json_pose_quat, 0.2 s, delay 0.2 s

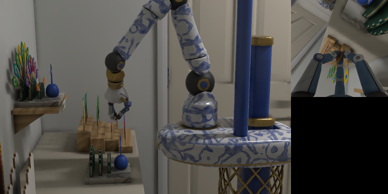R 386 -43 976, 0 -40 -91, 100 1 0, 0, tips 0 -7 145, 4 5 145, -5 5 144. Base. Camera 385 1615 1394, -7 -98 -20, -100 7 -1
{"arm": {"position": [0.386, -0.043, 0.976], "rotation": [0.146, 0.690, 0.694, -0.146], "gripper": 0.000, "thumb": [0.000, -0.007, 0.145], "index": [0.004, 0.005, 0.145], "middle": [-0.005, 0.005, 0.144]}, "base": [0.000, 0.000, 0.000]}

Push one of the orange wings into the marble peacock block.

{"arm": {"position": [0.398, 0.054, 0.959], "rotation": [0.213, 0.676, 0.674, -0.210], "gripper": 0.042, "thumb": [0.000, 0.024, 0.121], "index": [-0.028, -0.017, 0.109], "middle": [0.027, -0.016, 0.110]}}
